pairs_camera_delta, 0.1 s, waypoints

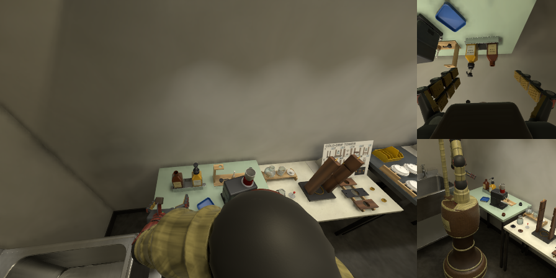R -174 288 697, 1 -8 100, -100 6 1, 132. Base. Camera 1745, 0 -74 -67

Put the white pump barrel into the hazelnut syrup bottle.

position x=+2 y=-1 z=+0 rotation rx=+0.1 ry=-0.1 rz=+0.1 grip=-40
